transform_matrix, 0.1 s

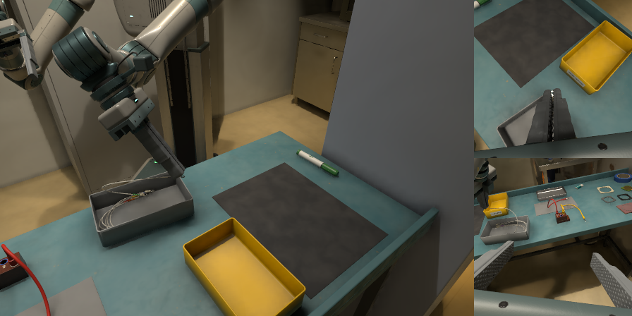R 645 -126 226, 64 57 -51, 54 -81 -23, 128. L 744 343 134, 1 56 -83, 96 23 17, 3. Camera 1178 566 505, -79 -18 -58, -23 97 2
right matrix: 0.548 0.536 0.643 0.645 0.124 -0.812 0.571 -0.126 0.827 -0.233 -0.511 0.226; gripper: 0.128
left matrix: -0.285 0.959 0.015 0.744 0.794 0.227 0.564 0.343 0.537 0.172 -0.826 0.134; gripper: 0.003

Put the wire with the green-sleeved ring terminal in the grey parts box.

right matrix: 0.547 0.536 0.643 0.645 0.125 -0.812 0.570 -0.126 0.828 -0.232 -0.511 0.225
left matrix: -0.438 0.898 -0.039 0.736 0.728 0.380 0.571 0.331 0.528 0.222 -0.820 0.111; gripper: 0.000
